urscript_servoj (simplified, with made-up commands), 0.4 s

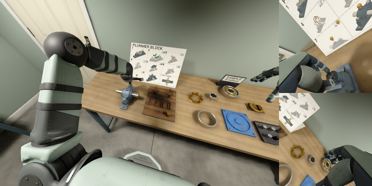R joints 169 58 47 103 80 -19 -52, 448 -357 343, 0 0 -100, 100 0 0, 81, tips 13 -10 103, 18 89 104, 3 90 105, -11 90 102. L joints 130 12 26 99 40 4 12, 582 207 88, -1 -1 -100, -92 -39 1, 8, tips 13 -26 104, 13 -56 105, 5 -36 62, -8 -34 55. Torso joints 721. Base. Head 14 52. Camera 127 17 598, 60 15 -79, 25 -97 0
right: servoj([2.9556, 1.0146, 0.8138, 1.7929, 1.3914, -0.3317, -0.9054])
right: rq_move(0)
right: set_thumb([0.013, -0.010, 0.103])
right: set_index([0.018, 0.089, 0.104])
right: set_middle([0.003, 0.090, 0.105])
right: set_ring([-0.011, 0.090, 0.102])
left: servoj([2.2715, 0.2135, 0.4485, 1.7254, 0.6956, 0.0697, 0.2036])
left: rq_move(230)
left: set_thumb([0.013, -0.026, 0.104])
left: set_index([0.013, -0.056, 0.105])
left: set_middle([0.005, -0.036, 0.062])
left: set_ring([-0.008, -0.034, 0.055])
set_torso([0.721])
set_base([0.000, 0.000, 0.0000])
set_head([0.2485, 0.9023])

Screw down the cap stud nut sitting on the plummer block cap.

right: servoj([2.9564, 1.0115, 0.8158, 1.7937, 1.3922, -0.3337, -0.9025])
left: servoj([2.2987, 0.3214, 0.4025, 1.7656, 0.4977, 0.1037, -0.1233])
left: rq_move(255)
left: set_thumb([0.017, -0.058, 0.088])
left: set_index([0.018, -0.024, 0.089])
left: set_middle([0.005, -0.036, 0.057])
left: set_ring([-0.008, -0.034, 0.051])
set_base([0.000, 0.000, 0.0002])
